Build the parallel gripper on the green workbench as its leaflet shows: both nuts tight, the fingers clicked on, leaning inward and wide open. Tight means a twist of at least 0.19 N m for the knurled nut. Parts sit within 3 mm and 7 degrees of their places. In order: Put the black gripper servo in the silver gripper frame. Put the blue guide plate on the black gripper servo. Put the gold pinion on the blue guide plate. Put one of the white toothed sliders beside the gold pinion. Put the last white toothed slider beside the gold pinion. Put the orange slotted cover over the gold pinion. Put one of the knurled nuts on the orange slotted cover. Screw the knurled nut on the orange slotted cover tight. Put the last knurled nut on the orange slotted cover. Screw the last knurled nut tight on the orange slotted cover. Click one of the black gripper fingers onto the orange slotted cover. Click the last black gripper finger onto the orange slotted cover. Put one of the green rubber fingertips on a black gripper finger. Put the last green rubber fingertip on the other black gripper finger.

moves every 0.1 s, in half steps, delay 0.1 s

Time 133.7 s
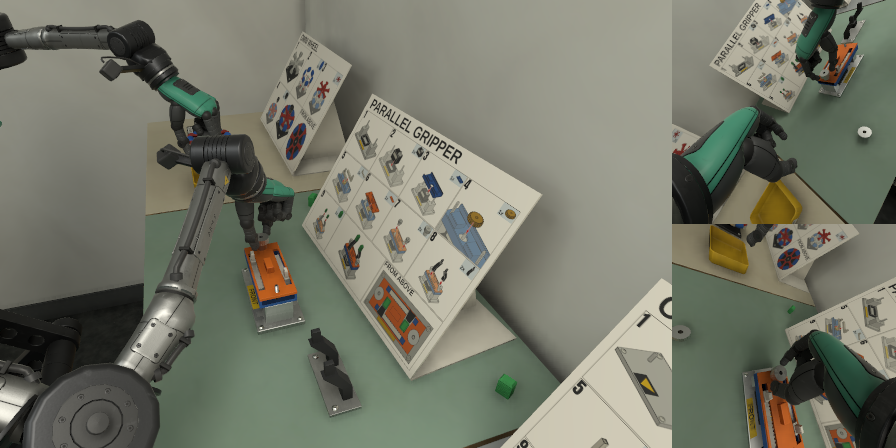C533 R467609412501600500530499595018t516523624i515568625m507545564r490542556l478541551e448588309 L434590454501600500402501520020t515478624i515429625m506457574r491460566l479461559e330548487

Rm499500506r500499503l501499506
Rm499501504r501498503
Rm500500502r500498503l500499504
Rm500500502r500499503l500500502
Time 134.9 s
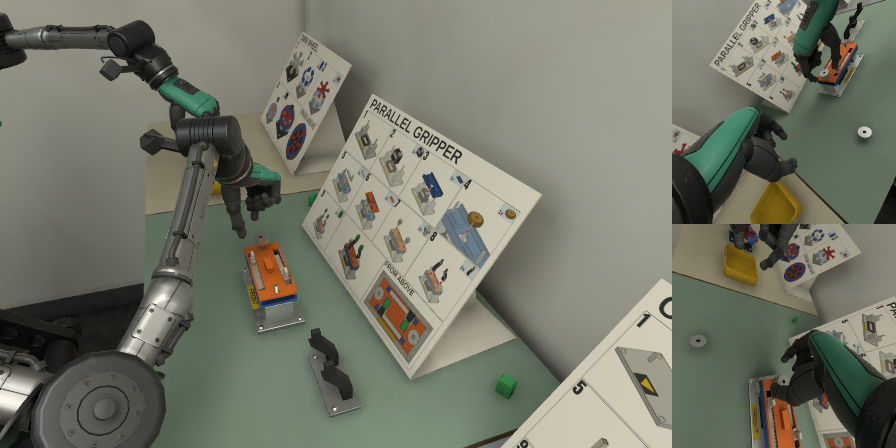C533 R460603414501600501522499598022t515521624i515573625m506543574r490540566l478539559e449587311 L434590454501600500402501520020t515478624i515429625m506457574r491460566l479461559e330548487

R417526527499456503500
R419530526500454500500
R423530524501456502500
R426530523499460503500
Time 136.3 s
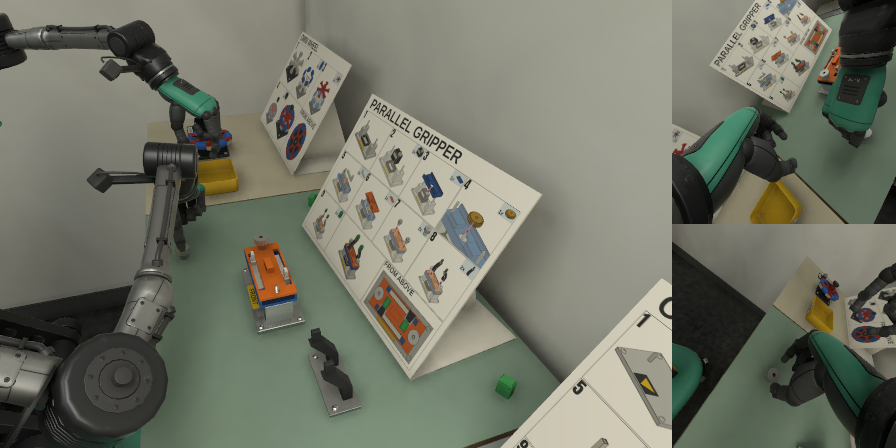C533 R427618425500600500466500594022t515521624i515573625m506543574r490540566l478539559e444594322 L434590454501600500402501520020t515478624i515429625m506457574r491460566l479461559e330548487

R500524500503500501500
R499524498
R499518498500500500500
R500510500
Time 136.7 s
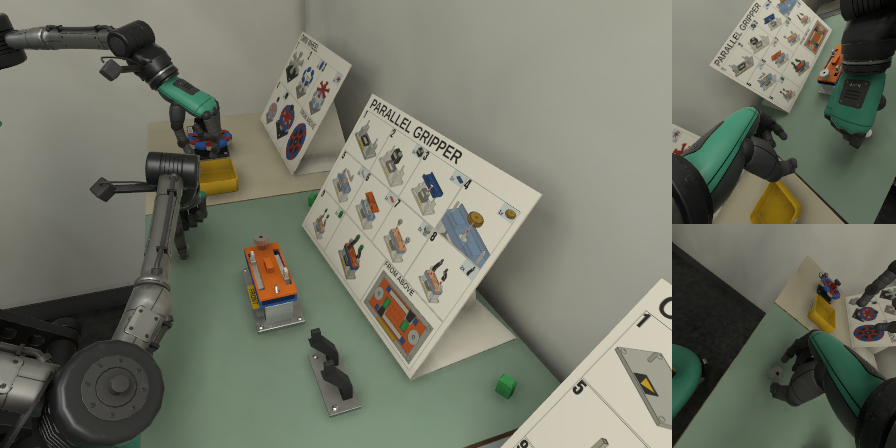C533 R427622424499600501466499594022t515521624i515573625m506543574r490540566l478539559e443596321 L434590454501600500402501520020t515478624i515429625m506457574r491460566l479461559e330548487

R500502500
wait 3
Rt500503500i500497500
Rt500505500i500495500
Rt500505500
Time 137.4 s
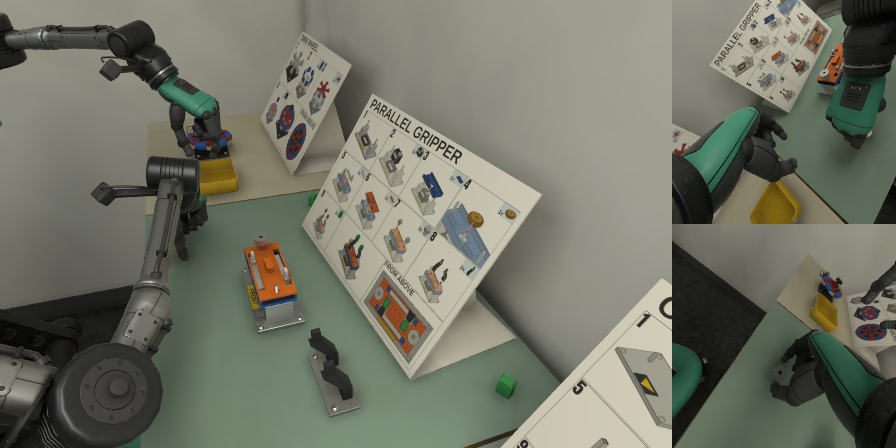C533 R427623424499600501466499594021t515521624i515573625m506543574r490540566l478539559e442596321 L434590454501600500402501520020t515478624i515429625m506457574r491460566l479461559e330548487

Rt500505500i500495500
Rt500504500i500495500
Rt500504500i500495500
Rt500504500i500495500
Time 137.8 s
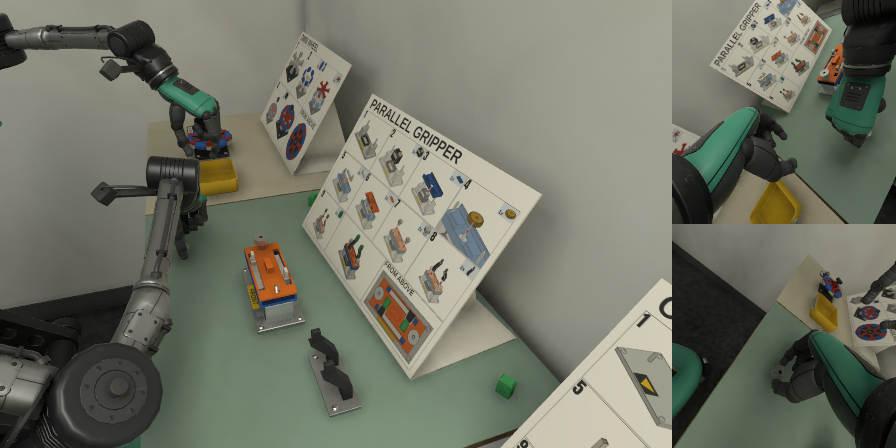C533 R427623424499600501467499594012t515528624i516567626m506543574r490540566l478539559e442596321 L434590454501600500402501520020t515478624i515429625m506457574r491460566l479461559e330548487

Rt500502499i500498499
Rt500506498i500493498m500500499r500500499l501500499
Rt501511497i501489497m500500497r500500497l501500497
R500496500t501513496i502488496
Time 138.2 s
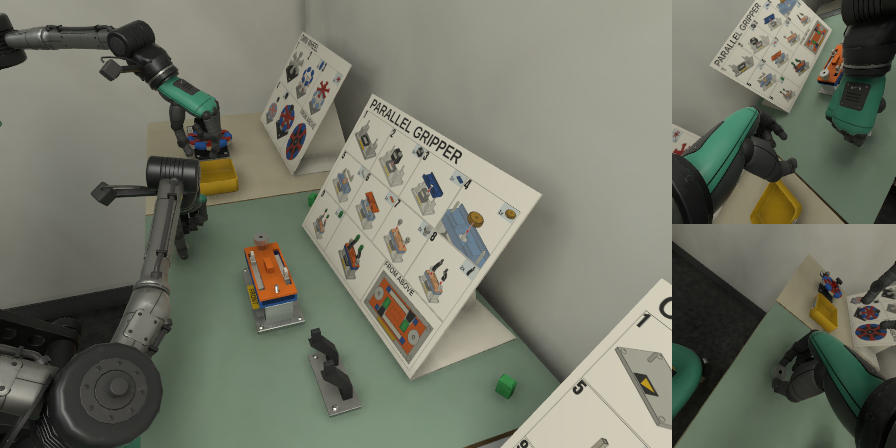C533 R427623424499600501467499594010t515529624i515565625m506543574r490540566l479539559e442596321 L434590454501600500402501520020t515478624i515429625m506457574r491460566l479461559e330548487

R501482497500498500500i502488496m500500497r500500497
R507462492500494500500t501513496i502488496m500500497r500500497l500500498
R528448475500486500500t501513497m500500497l501500498
R550442458500476500500m500500497r500500497l501501498
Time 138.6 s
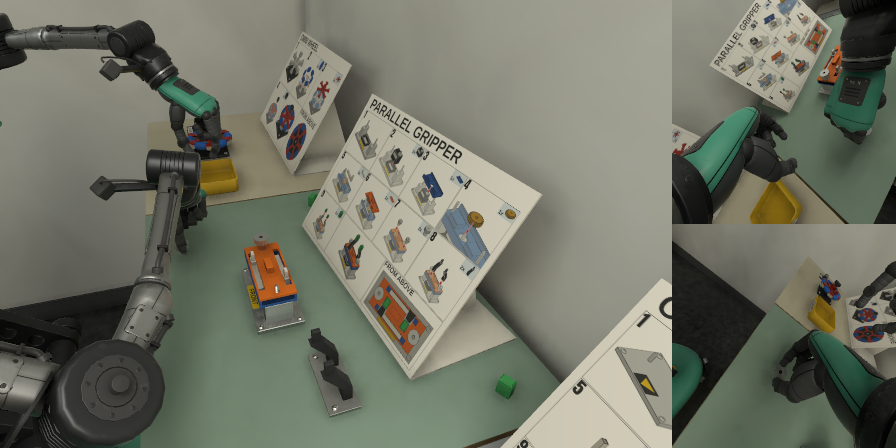C533 R428619424499600501465499594009t515530624i516564625m506543570r490540562l479539556e444594321 L434590454501600500402501520020t515478624i515429625m506457574r491460566l479461559e330548487

R567448445500468500500m500500497l500501498
R575456439499462503500m500500497r500501497l500500498
R579464435499460503500m500500497l500500498
R579470435500458500500
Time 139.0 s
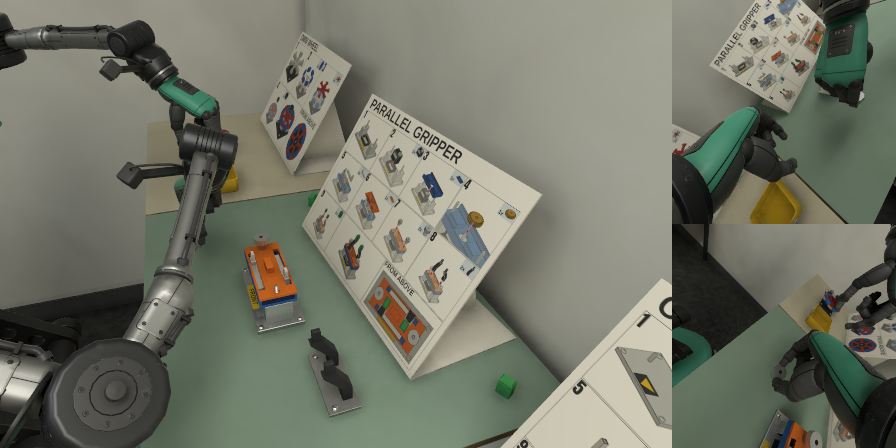C533 R441608413499600501445499583009t515530624i516564625m506544566r490540559l479540553e449588315 L434590454501600500402501520020t515478624i515429625m506457574r491460566l479461559e330548487

R578474433500456500500m500501498r500501499l500501499
R580478432498458501500
R581484434498462501500
R578488435497466499500m500501499r499501499l500501499e516462497
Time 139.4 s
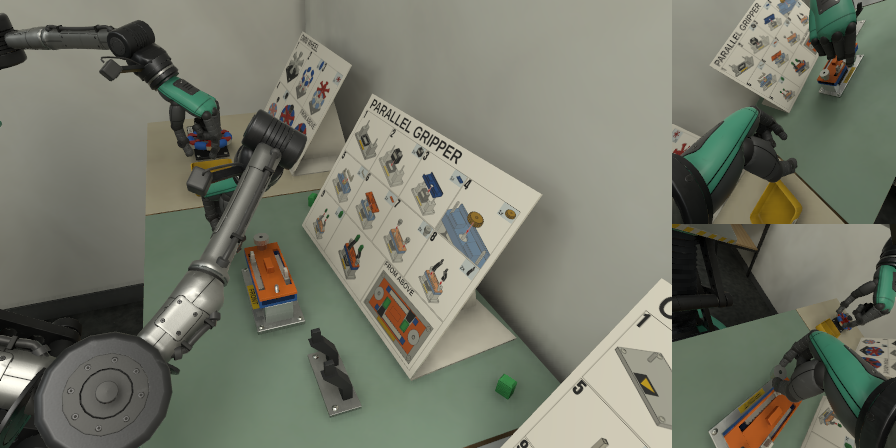C533 R459603399499600501422498562009t515530624i516564625m506544564r490541557l479541552e452581312 L434590454501600500402501520020t515478624i515429625m506457574r491460566l479461559e330548487

R568492442497472499500e518456491
R557498452498482501500e513462491
R538508468498490501500e506482495
R520514481e501496497
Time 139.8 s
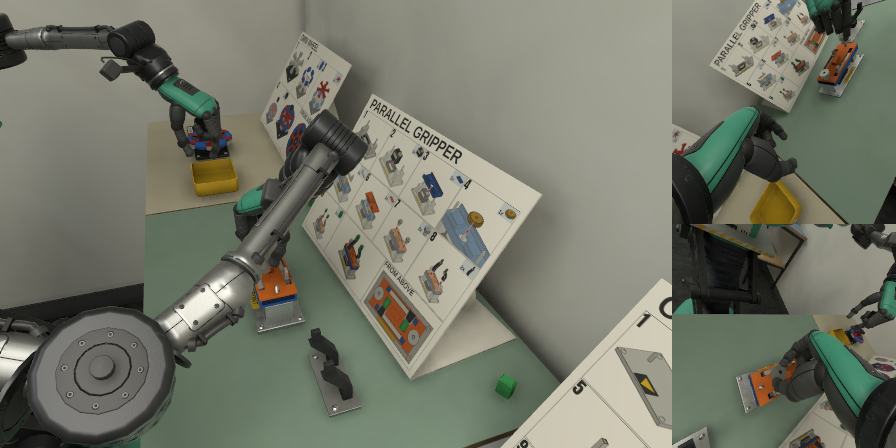C533 R473601387498600501411498545010t515530624i516564625m506545563r490542556l478542551e455573311 L434590454501600500402501520020t515478624i515429625m506457574r491460566l479461559e330548487

R507512492499498498500
hold
hold
hold
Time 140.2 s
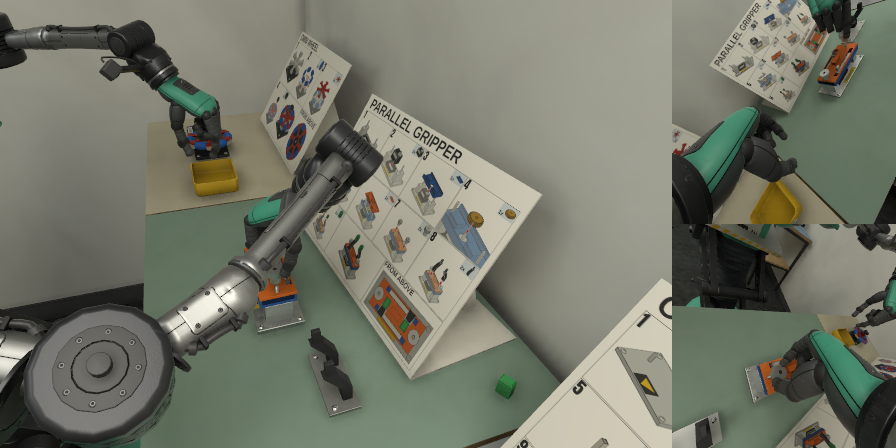C533 R476603384499600500410499543010t515530624i516564625m506545563r490542556l478542551e455573310 L434590454501600500402501520020t515478624i515429625m506457574r491460566l479461559e330548487

hold
R501502502
R501504502
R501508502503500501500
R500510500
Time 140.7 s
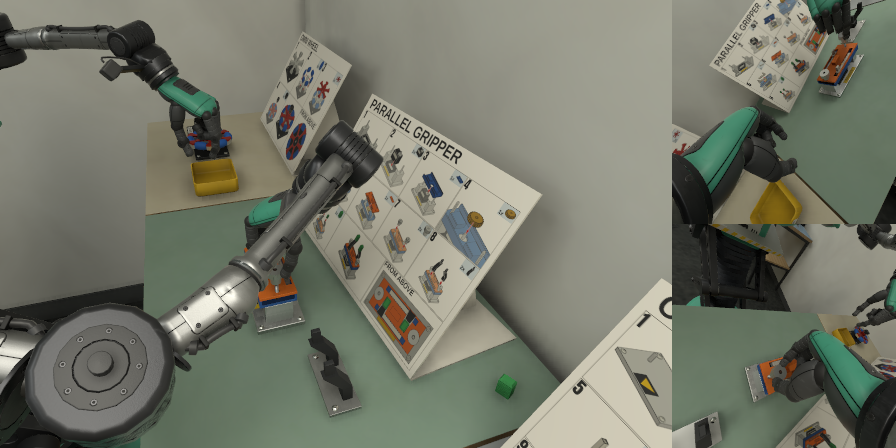C533 R476604385499600500410499543010t515530624i516564625m506545563r490542556l478542551e455573311 L434590454501600500402501520020t515478624i515429625m506457574r491460566l479461559e330548487

R500510500
R500510500
R500510500
R500510500
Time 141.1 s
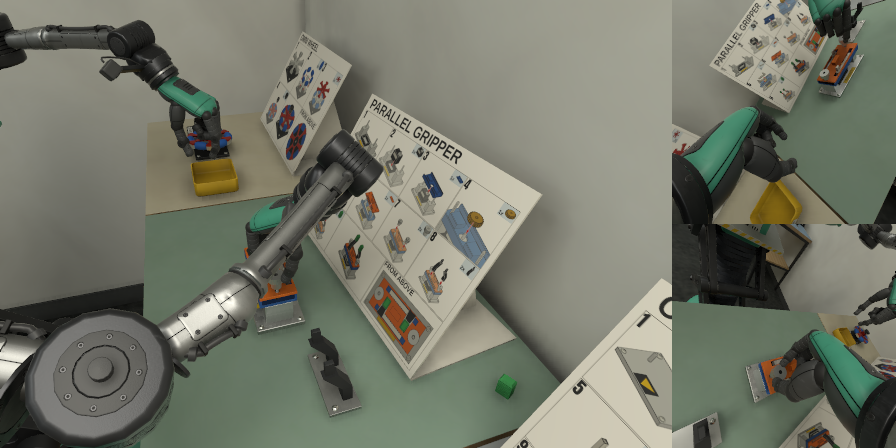C533 R476607385499600501410498543010t515530624i516564625m506545563r490542556l478542551e455574310 L434590454501600500402501520020t515478624i515429625m506457574r491460566l479461559e330548487

R500510500
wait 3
Rt500509498i501491498r500501500
Rt500503499i500498499r500501500
Rt500499500i500501500r500499500
Rt500499500i500501500r500499500
Rt500498500i500502500
